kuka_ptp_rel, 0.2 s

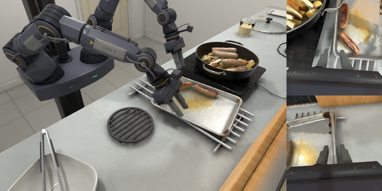R joints -23 65 3 51 -34 34 32, 730 85 96, 60 25 -76, 20 -97 -17, 30. L joints -1 20 -15 103 -8 23 3, 547 313 104, 52 -4 -86, 20 -97 17, 30. Torso joints 531. Camera 987 -370 585, -54 54 -65, 70 71 1

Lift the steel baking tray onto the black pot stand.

R: PTP_REL {A1 0.12, A2 0.46, A3 0.26, A4 -0.69, A5 0.12, A6 0.16, A7 -0.41}
L: PTP_REL {A1 -0.05, A2 0.37, A3 -0.02, A4 0.00, A5 0.01, A6 -0.36, A7 0.12}
